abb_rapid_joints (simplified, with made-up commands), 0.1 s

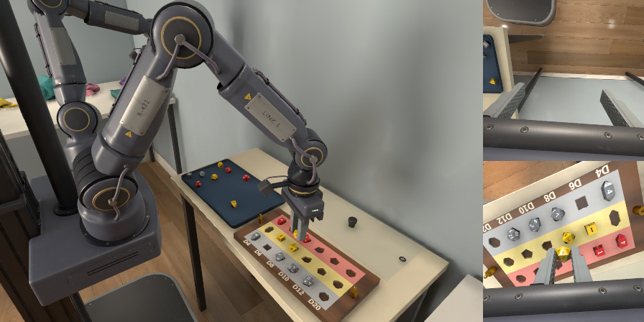R joints 3 29 -31 100 -4 45 -14, 421 -411 864, 0 0 -100, 23 97 0, 21. L joints -12 2 -20 103 -20 73 -3, 371 329 1039, 0 0 -100, 0 100 0, 110. Torso joints 486. Base. Camera 32 -793 1363, 46 74 -49, 84 -53 -2
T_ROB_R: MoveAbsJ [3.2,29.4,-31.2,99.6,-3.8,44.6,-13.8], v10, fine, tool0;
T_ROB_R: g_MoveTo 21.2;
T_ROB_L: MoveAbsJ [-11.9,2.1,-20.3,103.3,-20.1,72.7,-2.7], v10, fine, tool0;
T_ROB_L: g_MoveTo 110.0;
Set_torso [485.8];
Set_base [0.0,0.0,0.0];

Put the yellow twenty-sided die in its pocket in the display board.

T_ROB_R: MoveAbsJ [9.1,32.3,-32.9,91.7,1.0,48.3,-16.1], v400, fine, tool0;
T_ROB_R: g_MoveTo 0.0;
Set_base [0.0,0.1,0.0];
